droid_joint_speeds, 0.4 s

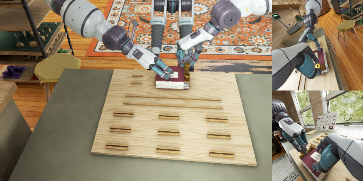R joints 114 60 -109 122 -107 8 -129, 598 -32 86, -21 69 -70, 89 43 16, 50, tips 21 22 153, 30 93 154, 6 94 155. L joints 140 49 -125 126 90 -29 -4, 571 62 99, 2 0 -100, -25 97 -1, 8, tips 21 -38 153, 23 -79 155, 9 -55 78. Torso joints 372. Base. Camera 1431 -30 772, -71 -11 -70, -11 99 -5

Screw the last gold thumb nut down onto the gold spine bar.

[0.00, 0.00, 0.00, 0.00, 0.00, 0.00, 0.00, 0.55, -0.001, 0.003, 0.000, 0.000, 0.000, 0.000, 0.000, 0.000, 0.000, 0.00, 0.00, 0.00, 0.00, -0.01, 0.00, 0.01, 1.00, 0.000, 0.000, 0.000, 0.000, 0.000, 0.000, 0.000, 0.000, 0.000, 0.000, 0.000, 0.000, 0.000]
